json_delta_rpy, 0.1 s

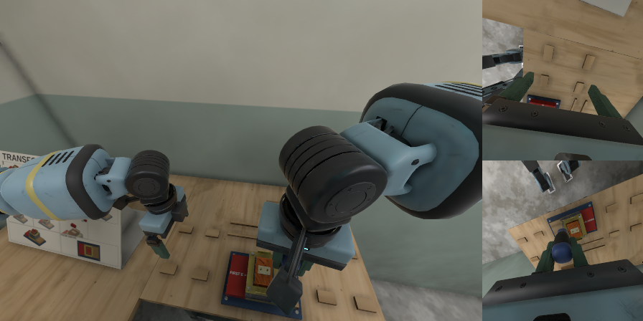R 305 -81 243, 0 -1 -100, 29 96 -1, 29. L 426 175 131, 0 0 -100, 99 -15 0, 106. Head 0 38. Camera 183 0 561, 79 0 -62, 0 -100 0

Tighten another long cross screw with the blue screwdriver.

{"right": {"position": {"x": 0.8, "y": -0.1, "z": 0.8}, "rotation": {"roll": 0.0, "pitch": -0.2, "yaw": 10.1}, "grip": 0.00}}
